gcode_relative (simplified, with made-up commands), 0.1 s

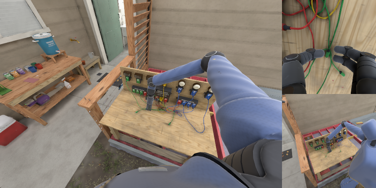R 738 -250 45, 0 1 -100, -90 43 1, 25, tips 0 -24 159, 15 23 160, -15 23 160. Camera 137 -24 920, 68 -15 -72, -21 -98 0

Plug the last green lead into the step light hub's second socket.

G91 G1 X0.8 Y0.4 Z0.1
